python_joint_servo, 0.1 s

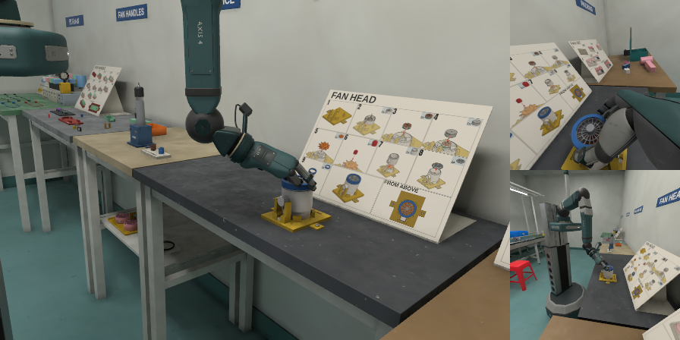R joints 14 70 109 -56 65, 628 -103 88, 66 40 -64, 50 -87 -3, 44, tips 16 5 125, 15 85 125, 6 44 63. Torso joints 781. Base. Camera 321 -860 343, 26 93 -27, 97 -26 4
arm.servo_j([0.243, 1.214, 1.899, -0.980, 1.133])
arm.gripper.move(0.044)
arm.move_thumb(0.016, 0.005, 0.125)
arm.move_index(0.015, 0.085, 0.125)
arm.move_middle(0.006, 0.044, 0.063)
torso.move(0.781)
base.move(0.000, 0.000, 0.000)

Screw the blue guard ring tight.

arm.servo_j([0.241, 1.203, 1.898, -0.948, 1.111])
arm.gripper.move(0.030)
arm.move_thumb(0.016, 0.012, 0.125)
arm.move_index(0.016, 0.079, 0.125)
arm.move_middle(0.006, 0.044, 0.064)
